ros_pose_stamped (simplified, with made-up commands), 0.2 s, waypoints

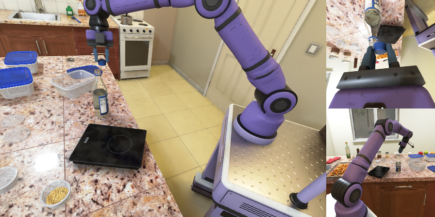R 937 135 271, -25 30 -92, -77 -64 0, 30. Camera 495 662 543, 22 -77 -59, -92 -37 14
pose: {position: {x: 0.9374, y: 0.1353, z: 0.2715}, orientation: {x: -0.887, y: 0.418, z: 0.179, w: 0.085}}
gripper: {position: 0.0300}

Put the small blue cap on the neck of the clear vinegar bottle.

pose: {position: {x: 0.9398, y: 0.1580, z: 0.2700}, orientation: {x: -0.900, y: 0.387, z: 0.183, w: 0.079}}
gripper: {position: 0.0000}
